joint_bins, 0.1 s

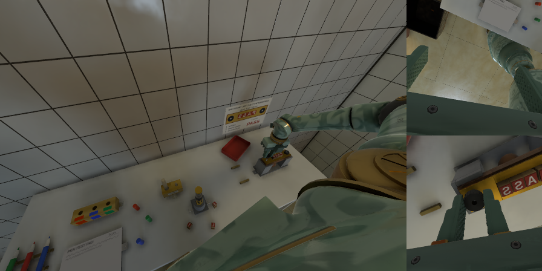R joints 77 89 -115 95 -110 58 -165, 290 -552 913, 1 0 -100, -38 -93 0, 24. L joints 128 -11 72 80 -13 158 28, 341 457 1450, 0 0 -100, 0 -100 0, 110. Torso joints 448. Base. Head -31 45. Camera 103 -42 1488, 60 -37 -71, -52 -85 0

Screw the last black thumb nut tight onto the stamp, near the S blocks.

126 128 130 128 128 127 128 1 128 128 128 128 128 128 128 255 128 128 128 128 128 128
